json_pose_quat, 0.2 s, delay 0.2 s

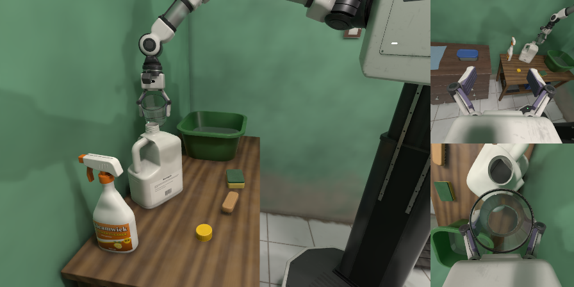R 561 -577 281, 7 11 -99, 86 -50 0, 76. L 546 277 525, 51 -81 -28, -82 -56 14, 96. Camera 849 184 517, -53 -74 -40, -82 58 2
{"right": {"position": [0.561, -0.577, 0.281], "rotation": [0.032, -0.865, -0.498, -0.057], "gripper": 0.076}, "left": {"position": [0.546, 0.277, 0.525], "rotation": [0.329, 0.725, -0.334, 0.504], "gripper": 0.096}}

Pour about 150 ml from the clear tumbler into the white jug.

{"right": {"position": [0.560, -0.578, 0.282], "gripper": 0.067}, "left": {"position": [0.545, 0.277, 0.525], "rotation": [0.329, 0.725, -0.334, 0.505]}}
